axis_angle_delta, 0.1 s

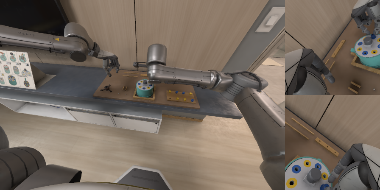R 616 33 116, 0 0 -100, 100 0 0, 3, tips 16 36 134, 17 63 136, 7 47 80, -11 44 71. L 596 260 169, 0 -1 -100, -85 52 0, 19, tips 14 -26 134, 16 -75 135, 7 -47 80, -11 -43 72. Base. Head 9 45. Camera 135 14 480, 69 11 -71, 15 -99 0

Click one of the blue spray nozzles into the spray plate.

right position: 0.0 0.0 -0.2; rotation: -0.64 -0.11 0.76 0.2; gripper: 0.0; thumb: 0.0 0.3 0.0; index: 0.0 -0.5 0.0; middle: 0.0 0.0 0.0; ring: 0.0 0.0 0.0
left position: 0.0 0.0 0.0; gripper: 1.9; thumb: 0.0 0.0 0.0; index: 0.0 0.0 0.0; middle: 0.0 0.0 0.0; ring: 0.0 0.0 0.0
base: 0.0 0.0 0.0
